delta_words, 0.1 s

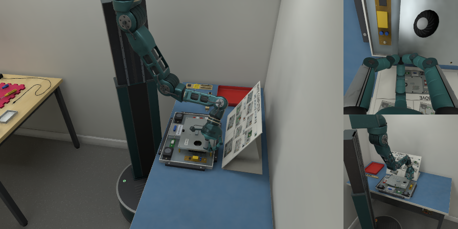R 149 974 963, 1 100 0, 62 0 79, 8, tips 0 -11 151, 10 6 151, -11 7 150. Base. Camera 1043, -3 62 79, 100 5 0

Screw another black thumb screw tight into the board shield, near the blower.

R right 2 up 1 away 1 cw 30 close 8t500502499i498498498m503498499 B500500500
